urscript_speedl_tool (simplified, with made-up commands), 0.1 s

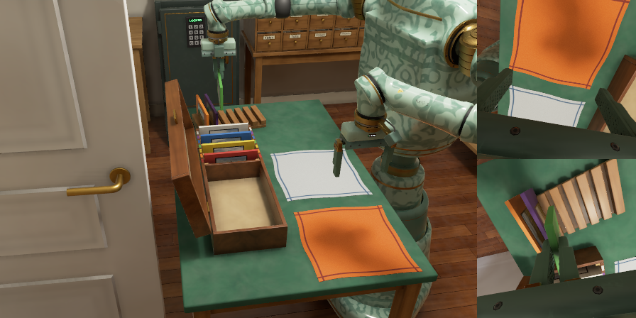R -64 646 1492, 0 100 -4, 99 0 10, 8. L 295 639 924, 0 100 1, -99 1 -17, 110. Base. Camera 1657, 0 55 83, 100 0 0

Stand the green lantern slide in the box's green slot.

right: speedl(in_tool([-0.177, 0.070, 0.019, 0.08, -0.04, 1.16]), a=5)
right: rq_move(255)
left: speedl(in_tool([0.000, 0.000, 0.000, 0.00, 0.00, 0.00]), a=5)
left: rq_move(0)
set_base([0.000, 0.000, 0.00])
